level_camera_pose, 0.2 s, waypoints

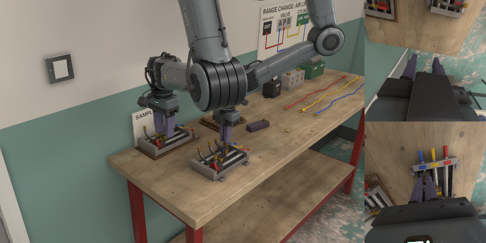R 151 617 1100, 0 100 0, 68 0 -73, 11. L -69 487 927, 0 100 0, 68 0 -73, 42. Base. Camera 692, -1 44 90, 100 3 0
R538654525500600500568500427011 L483622482500600500568500427042 B500500500

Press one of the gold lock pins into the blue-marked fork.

R538657525500600500568500427000 L483622482499600501568501427042
